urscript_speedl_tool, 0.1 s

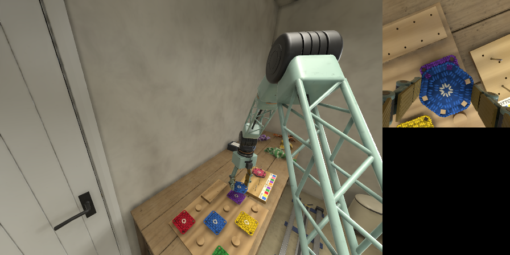R 322 651 668, -1 100 -1, 97 1 26, 97. Base. Camera 776, 0 34 94, 100 0 0

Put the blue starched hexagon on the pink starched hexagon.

speedl(in_tool([0.101, 0.215, -0.008, 0.00, 0.00, 0.00]), a=5)
rq_move(122)
set_base([0.000, 0.000, 0.00])
